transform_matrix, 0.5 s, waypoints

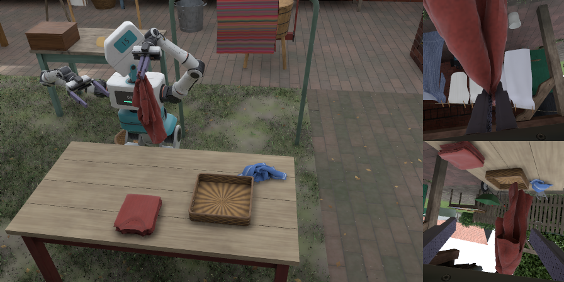R 414 -64 1174, 43 85 -31, -89 46 0, 128. L 505 240 1374, 93 4 -37, -4 100 0, 7. Base. Camera 1881 855 2106, -78 -17 -60, -19 98 -3
right matrix: -0.141 -0.890 0.435 0.414 -0.276 0.457 0.846 -0.064 -0.951 -0.001 -0.310 1.174; gripper: 0.128
left matrix: -0.365 -0.045 0.930 0.505 -0.018 0.999 0.041 0.240 -0.931 -0.001 -0.365 1.374; gripper: 0.007
base: 0.000 0.000 0.000

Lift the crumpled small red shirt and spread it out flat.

right matrix: -0.142 -0.889 0.435 0.414 -0.279 0.458 0.844 -0.063 -0.950 -0.001 -0.314 1.174
left matrix: -0.363 0.338 0.868 0.507 0.136 0.941 -0.309 0.240 -0.922 0.006 -0.388 1.329; gripper: 0.006
